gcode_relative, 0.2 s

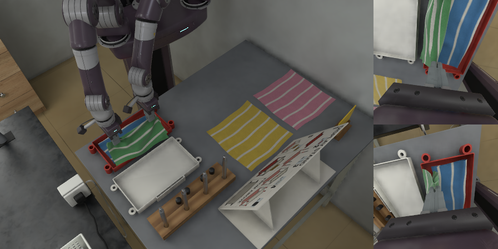R 352 -380 120, 1 1 -100, -99 -13 -1, 3. L 332 -218 119, 0 0 -100, -99 -14 0, 2. Base. Camera 1123 -462 1122, -54 27 -80, 54 84 -8

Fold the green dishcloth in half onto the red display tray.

T1 G91 G1 X-14.4 Y-2.4 Z-12.1 A0.0 B0.0 C0.0 S4.7
T2 G91 G1 X-14.5 Y-1.9 Z-11.2 A0.0 B0.0 C0.0 S1.7
